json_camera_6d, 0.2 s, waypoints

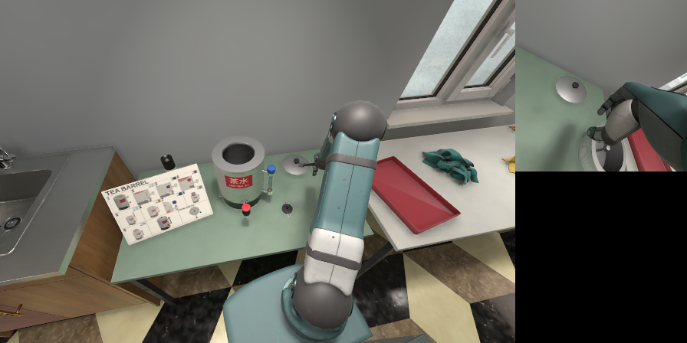R 276 -6 993, 2 61 79, 28 -77 58, 17, tips 15 25 124, 15 70 125, 6 44 74. Base. Camera 990, 0 -66 -75
{"arm": {"position": [0.276, -0.006, 0.993], "rotation": [-0.961, -0.207, 0.185, 0.277, -0.767, 0.579], "gripper": 0.017, "thumb": [0.015, 0.025, 0.124], "index": [0.015, 0.070, 0.125], "middle": [0.006, 0.044, 0.074]}, "base": [0.000, 0.000, 0.000]}

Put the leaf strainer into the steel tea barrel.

{"arm": {"position": [0.366, 0.013, 1.030], "rotation": [-0.966, -0.121, 0.230, 0.237, -0.773, 0.588], "gripper": 0.018, "thumb": [0.015, 0.024, 0.124], "index": [0.015, 0.070, 0.125], "middle": [0.007, 0.044, 0.073]}, "base": [0.000, 0.000, 0.000]}
